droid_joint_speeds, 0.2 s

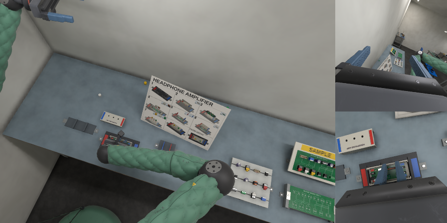R joints 84 41 -124 124 27 -69 -71, 641 -145 50, 54 -3 -84, -4 -100 1, 23. L joints 62 20 -24 90 -79 65 -25, 893 23 661, 15 -99 -7, -98 -16 14, 110. Torso joints 795. Camera 374 -404 1230, 39 5 -92, 26 -96 5

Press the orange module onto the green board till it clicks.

[-0.03, -0.01, 0.00, -0.04, -0.01, 0.03, 0.00, 0.89, 0.00, 0.00, 0.00, -0.01, 0.00, 0.00, 0.00, 0.00, -0.001]
